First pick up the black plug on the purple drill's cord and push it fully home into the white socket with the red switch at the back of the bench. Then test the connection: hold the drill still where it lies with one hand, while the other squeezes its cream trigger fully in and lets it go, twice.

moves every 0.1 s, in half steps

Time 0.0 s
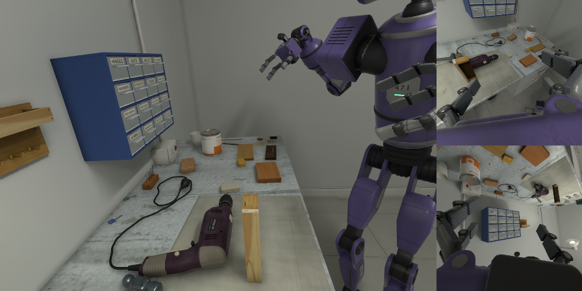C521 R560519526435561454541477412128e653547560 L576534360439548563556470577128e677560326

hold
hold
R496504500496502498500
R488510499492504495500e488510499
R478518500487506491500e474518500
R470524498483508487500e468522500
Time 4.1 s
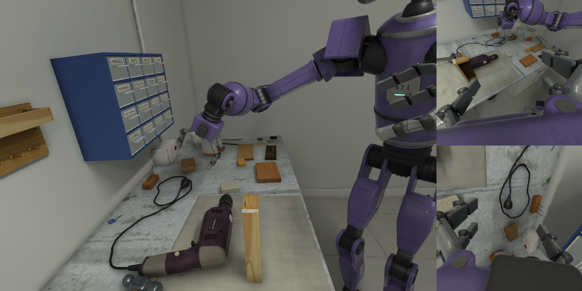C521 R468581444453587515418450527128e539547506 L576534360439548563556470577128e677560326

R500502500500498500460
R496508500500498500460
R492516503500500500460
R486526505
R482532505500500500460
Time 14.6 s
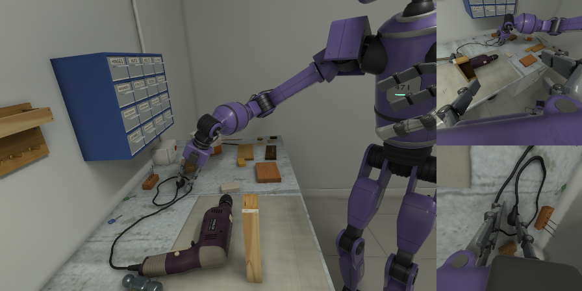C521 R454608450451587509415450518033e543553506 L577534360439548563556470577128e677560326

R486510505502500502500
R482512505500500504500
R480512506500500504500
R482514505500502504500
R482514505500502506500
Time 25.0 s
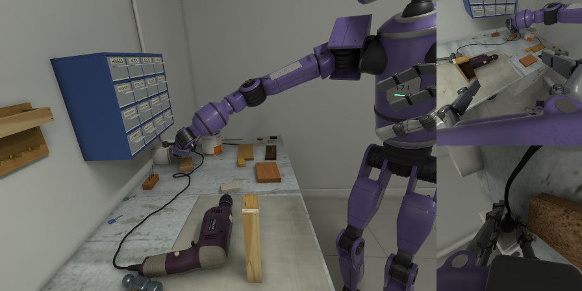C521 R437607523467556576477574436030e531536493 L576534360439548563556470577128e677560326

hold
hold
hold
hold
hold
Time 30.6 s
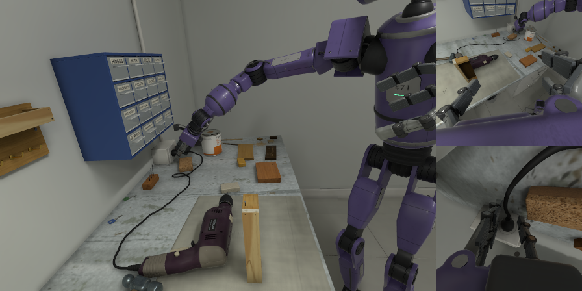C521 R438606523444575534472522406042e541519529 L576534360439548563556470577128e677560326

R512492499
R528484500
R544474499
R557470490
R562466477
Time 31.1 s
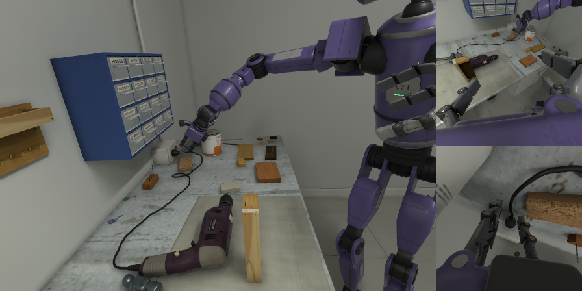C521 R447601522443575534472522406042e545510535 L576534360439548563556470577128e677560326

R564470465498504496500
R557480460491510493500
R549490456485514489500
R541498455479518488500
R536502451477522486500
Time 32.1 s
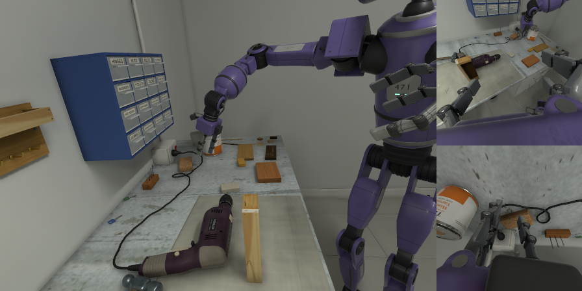C521 R471595496469593520446501416042e546501536 L572534360437550559553471580128e674558326

R533494439477522484500 L426510498490480495500
R529488438477522484500 L419506496488480495500
R529484436477522486500 L419508496488478495500
R529482432477522486500 L419508496487478493500e432480499
R527478428477522486500 L419504494487478493500
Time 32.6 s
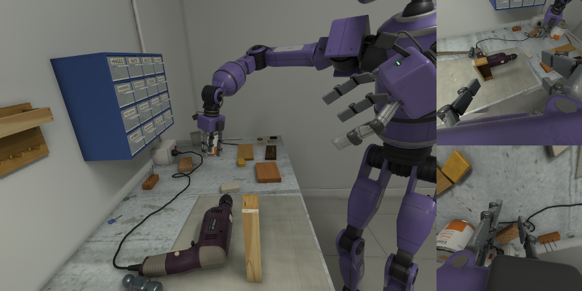C521 R481592479486599504429493430042e544503534 L550537359431560541535478591128e658552324

R524476426475522486500 L419504494488476495500
R522472426477522486500 L419502494488476495500
R520470426477522484500 L419502496487476493500
R518466424477522484540 L419500494485476493500
R516464423477522486540 L419498494485476493500
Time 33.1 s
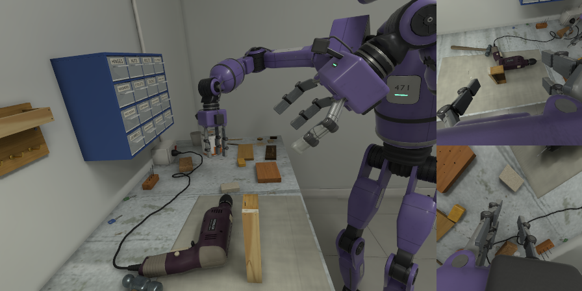C521 R487584458499599483414490450042e541505530 L528538357429568518513488598128e638543326

R514460421477522486540 L419496496485474493460
R512458419475522486540 L421496496485474493460
R508454421477522486540 L420494498485474493460
R506450419477522486540 L420490500485476493460
R504448419477522486540 L420488502485476493463
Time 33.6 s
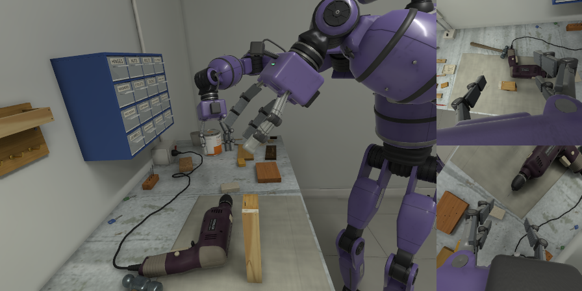C521 R490571435506592462404494471086e538508525 L505536356434574492489501599097e616531335

R502446420477520486526 L422486504485476493500
R498442420477520488500 L422484508488476495500
R496442422477520488500 L423482512488478495500
R494440424479520488500 L425482516488480495500
R492438426479520490500 L427480522490482495500
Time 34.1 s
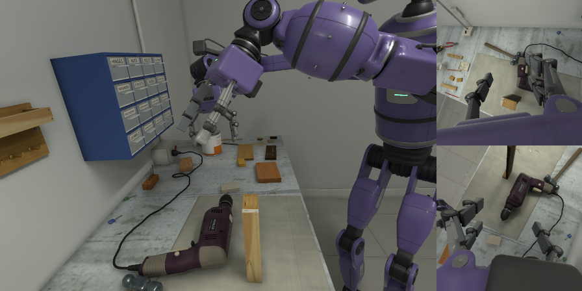C521 R490555413508581442400503491112e534511517 L484532358443576470469514594078e595514355

R491440429481518489500 L432482523490484497500e444418605
R492450442485514491500 L443484520492486499500e460420601
R495464458488510495500 L459484513494490500500
R496480478 L479490508
R499492492
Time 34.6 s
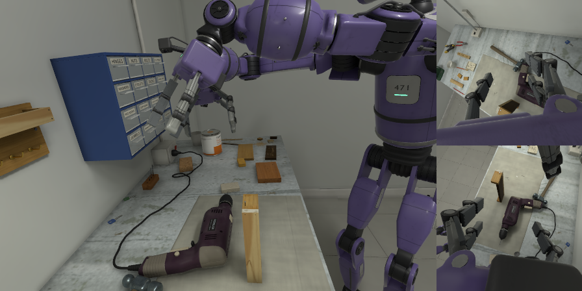C521 R488543399506573432401510502112e531512510 L471528363449576459459521589078e585497381

R500500498500500500500 L498502498500500500500
hold
hold
R500500502
hold
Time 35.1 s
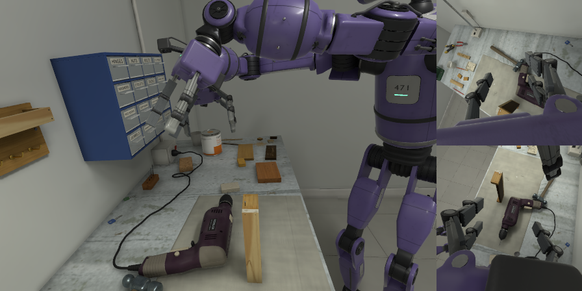C521 R488543399506573432401510502112e531512510 L470528363449576459459521589078e584497382

hold
hold
L500500500
hold
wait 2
R500510500 L500512498e495508490
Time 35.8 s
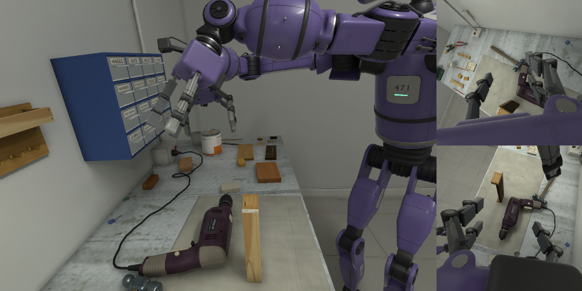C521 R488543399506573432401510502112e531512510 L470528362449576459459521589078e585497381

R498526500500500498500e494514502 L498528498502500498500e494522478
R498542500e490526503 L498544498e491540465
R498544498502500498500e490536505 L498546498e491548457
R500546498e492538505 L500548500500500500500e493548458
R502544500e492536507 L500544500e491544467
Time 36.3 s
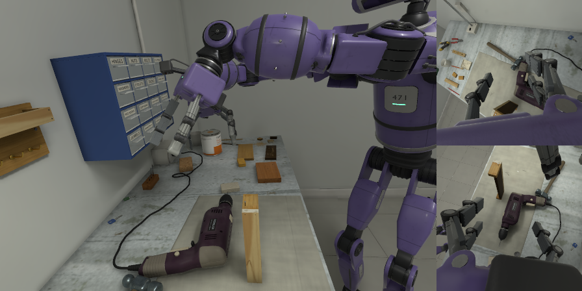C521 R488555399507574433401512502112e529520511 L470541362450577460459521589078e583508372

R502536500e494536506 L500536500e492540471
R500532500e494536506 L500534502e492540475
R500536500e494536506 L500534500e494540476
R500534500e496536504 L502534500e494540480
R500528500e496532504 L500526500e495534484
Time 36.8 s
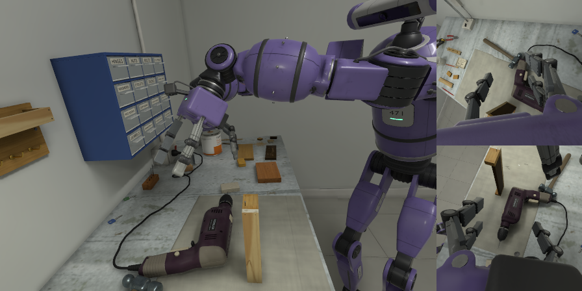C521 R488566399507573432401512502112e528530512 L470551362450576459459521589078e581519365

R500532500e496534504 L500532500e495536486
R502538500498500500500e498536504 L502538500e495538486
R498530500e498530504 L498528500e495532488
R500534500e498534502 L500532500e495536488
R502538500e498538502 L502536500e497538488
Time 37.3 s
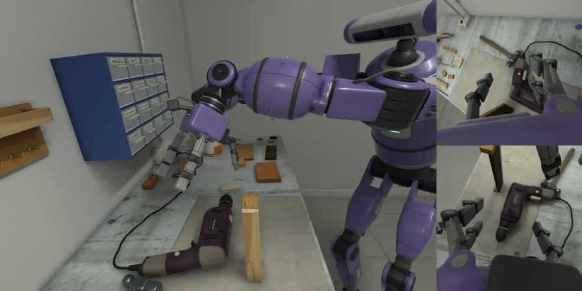C521 R488575399507573432401511502112e527539513 L470560362450576460460521589078e580529361

R500530500e498532502 L500530500e497530490
R498532500e498532502 L498534500e497532490
R500540500e498538502 L500540500498500500500e497540488
R500540500e498538502 L500538500e497540488
R500536500500500502500e498536502 L500534500e497536490
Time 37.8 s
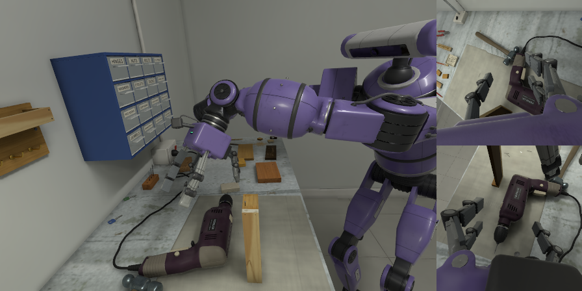C521 R488585399507573432401511502112e526549514 L470570362450576459460521589078e579539358

R500530500e498534502 L500528500e497532490
R500520500e498524502 L500520502500500502500e499522492
Re500512502 L500506502
R500500500
hold
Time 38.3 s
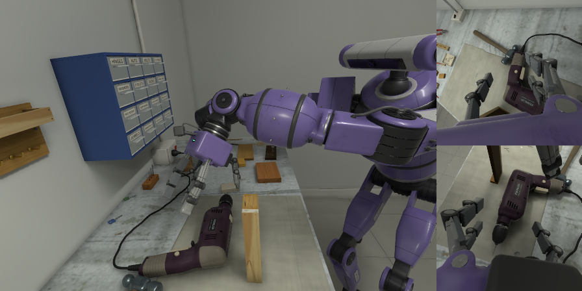C521 R488589399506573432401510502112e526554514 L470574362449575459459521589078e579544357

hold
hold
R499512492498500500500 L494524496
R497522482 L485546493500502502500
R494530472 L479568490500502506500
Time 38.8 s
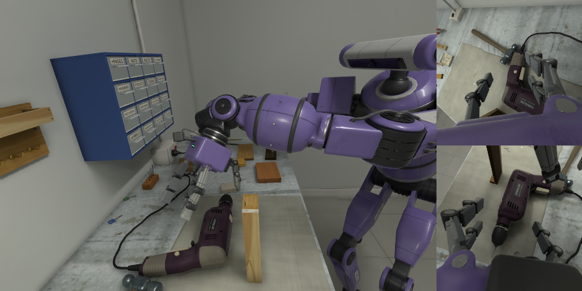C521 R488592397506572431401510502112e525556513 L469579362448575459460521589078e578547357

R493534464 L475578486502502506500
R497534466 L475578486502502504500
R500530470 L477568488
R500530474 L481558487
R502530474 L483554487
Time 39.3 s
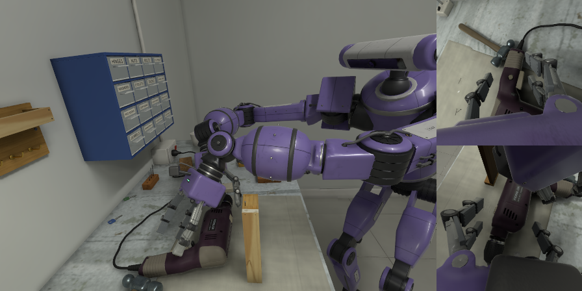C521 R487600389506572431401510502112e522563506 L463598358446574460460518590078e577557359

R502522478 L487542489
R501516486 L491530493
R501508492 L496514496
hold
hold
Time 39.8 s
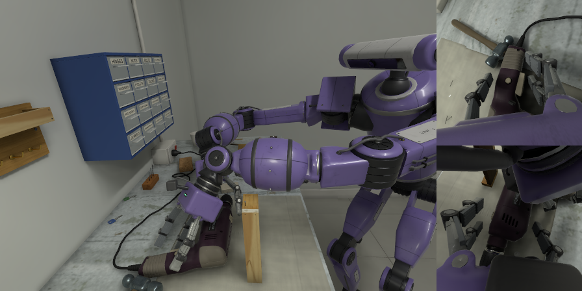C521 R488604385506572431401510502112e521566503 L460605356446574461460518590078e576560362

R500500502500500500464
hold
hold
hold
hold
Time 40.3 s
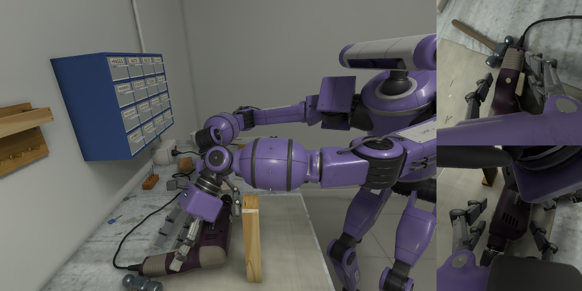C521 R488604385506572431401510502092e521566503 L460605356446574461460518590078e576560362

hold
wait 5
L500500500500500500467
hold
hold
hold
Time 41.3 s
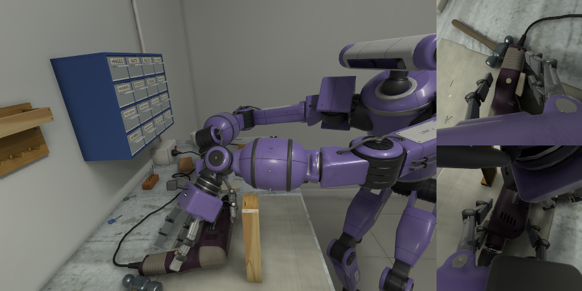C521 R487604385505572431401510503081e521566503 L460605356446574461460518590078e576560362

hold
hold
hold
hold
hold
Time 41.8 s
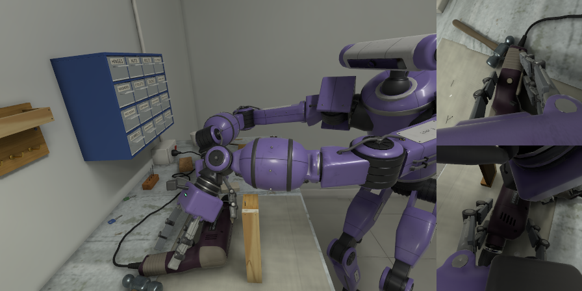C521 R487604385505572431401511504080e521566503 L460605355446574460460519590056e576560362

hold
hold
hold
hold
hold
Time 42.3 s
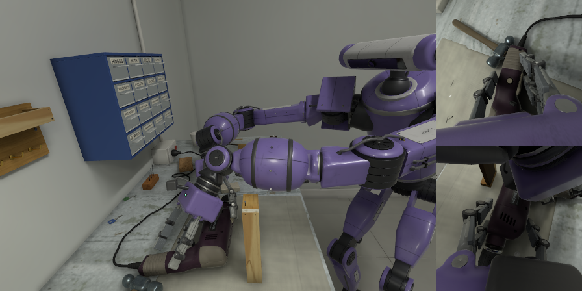C521 R487604385505572431401511504080e521566503 L460605355446574460460518590056e576560362

hold
hold
hold
hold
hold
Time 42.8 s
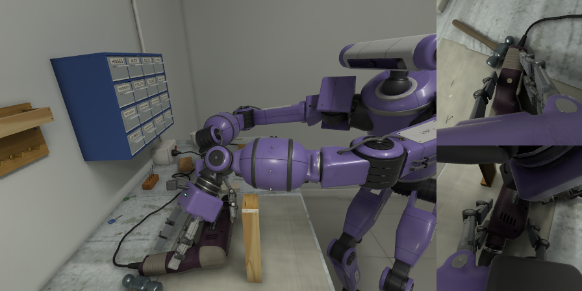C521 R487604385505572431401511504080e521566503 L460605355446574460460518590056e576560362

hold
hold
hold
hold
hold
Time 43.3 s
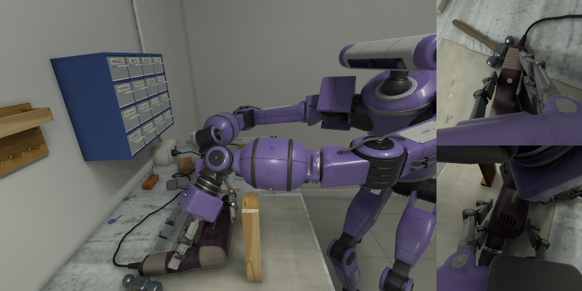C521 R487604385505572431401511504080e521566503 L460605355446574460460518590056e577560362

hold
hold
hold
hold
hold
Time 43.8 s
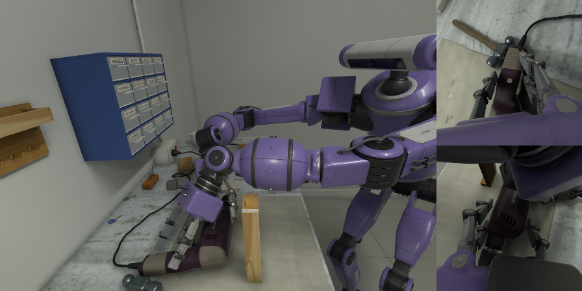C521 R487604385505572431401511504080e521566503 L460605355446574461460518590056e577560362

hold
hold
hold
hold
hold
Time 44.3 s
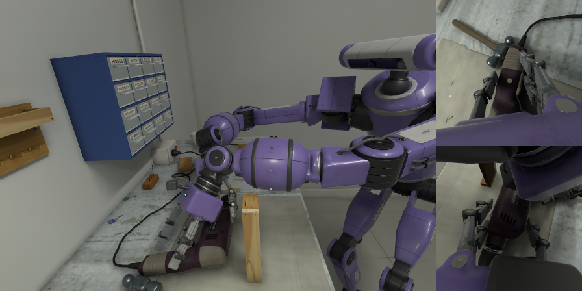C521 R487604385505572431401511504080e521566503 L461605355446574461460518590056e577560362

hold
hold
hold
hold
hold
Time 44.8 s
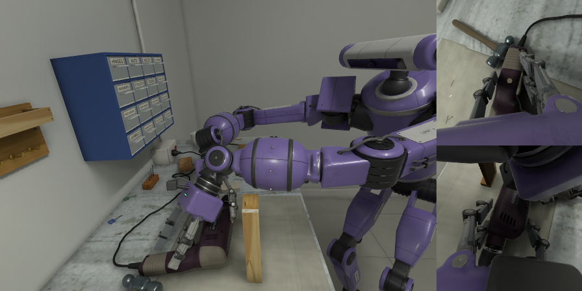C521 R487604385505572431401511504080e521566503 L461605355446574461460518590056e577560362

hold
hold
hold
hold
hold
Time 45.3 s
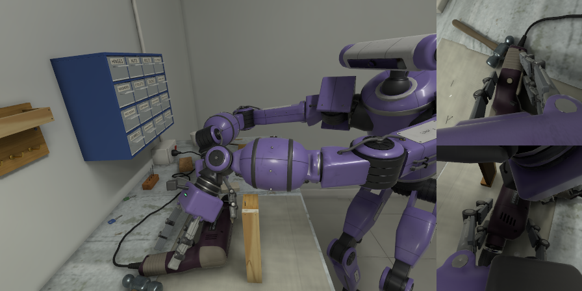C521 R487604385505572431401511504080e521566503 L461605355446574461460518590056e577560362

hold
hold
hold
hold
hold
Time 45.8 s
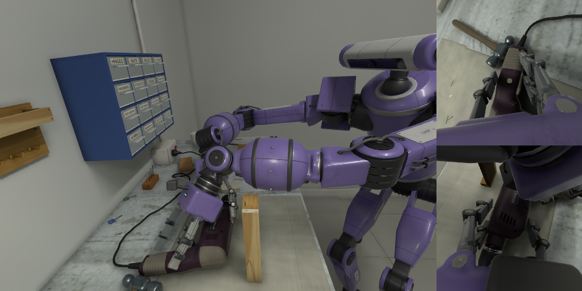C521 R487604385505572431401511504080e521566503 L461605355446574461460518590056e577560362

hold
hold
L498502502500500500520
hold
hold
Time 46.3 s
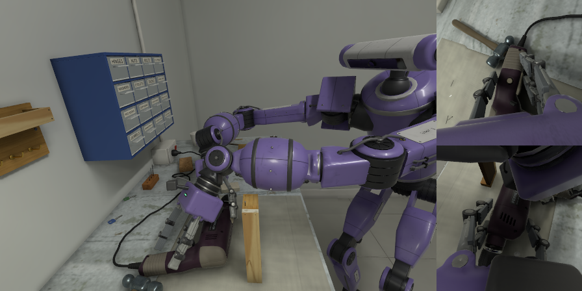C521 R487604385505572431401510504080e521566503 L460605356445574461460518590061e576560362

hold
hold
hold
hold
hold
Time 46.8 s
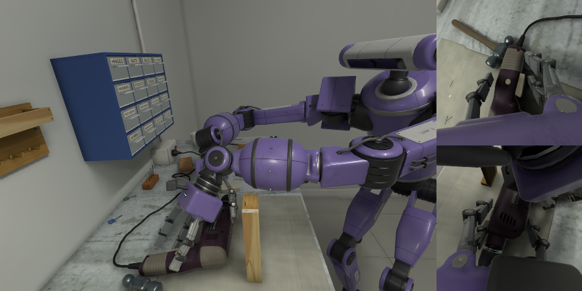C521 R487604385505572431401510503080e521566503 L460605356446574461460518590076e576560362

hold
hold
L500500500500500500469
hold
hold
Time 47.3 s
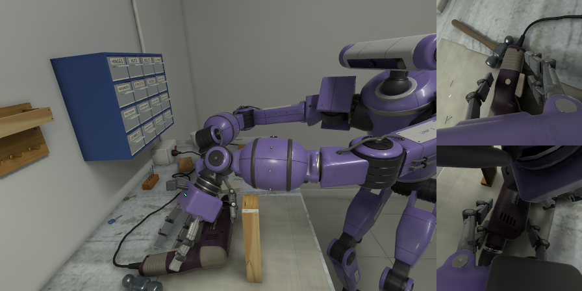C521 R487604385505572431401510503080e521566503 L460605356446574461460518590076e576560362

hold
hold
hold
L500502504
hold
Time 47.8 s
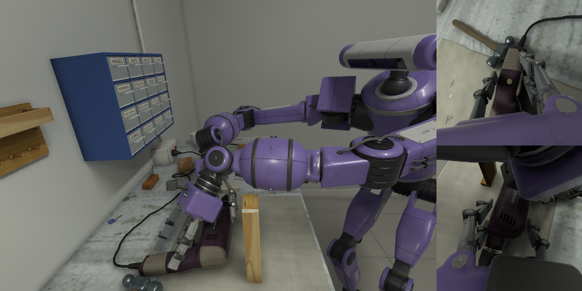C521 R487604385505572431401511504080e521566503 L460605355446574461460518590056e576560362

hold
hold
L500502504500500500520
hold
hold
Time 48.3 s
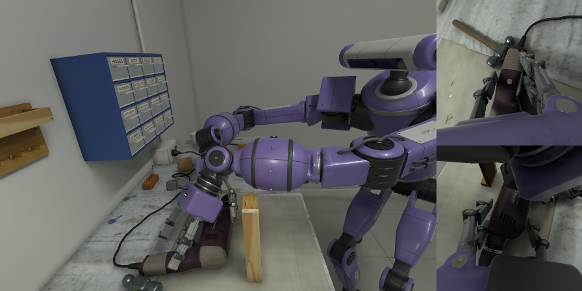C521 R487604385505572431401511504080e521565503 L460605355445574461460518590056e577560362

hold
hold
hold
hold
hold
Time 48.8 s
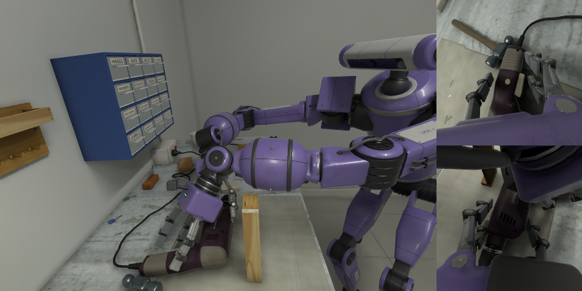C521 R487604385505572431401510503080e521566503 L460605356445574461460518590076e576560362

hold
hold
hold
hold
hold
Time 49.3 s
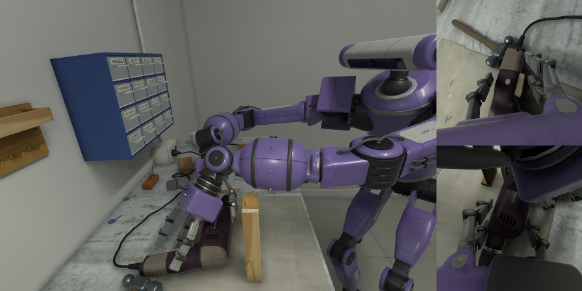C521 R487604385505572431401510503080e521566503 L460605356445574461460518590076e576560362

hold
hold
hold
hold
hold
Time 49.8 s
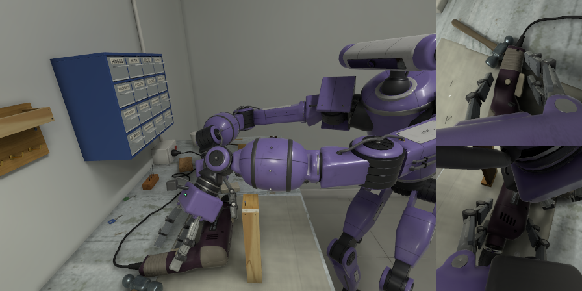C521 R487604385505572431401510503080e521566503 L460605356445574461460518590076e576560362

hold
hold
hold
R502502498500498500534 L500500500500500500504
hold
hold
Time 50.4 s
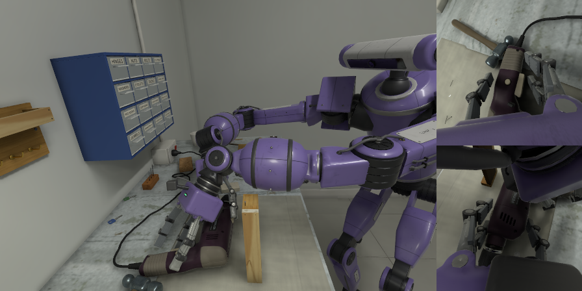C521 R487604385505572431401510503080e521566503 L460605356445574460460518590076e576560362

hold
hold
hold
L500500500
hold
hold
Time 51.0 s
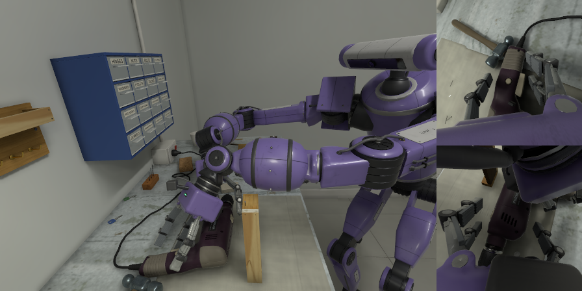C521 R488604385506572431401510502114e521566503 L460605356445574461460518590080e576560362

R499490510 L504488504
R498476524 L511470507
R499460538 L517448513
R498448550 L524432520
R496440556 L526426522
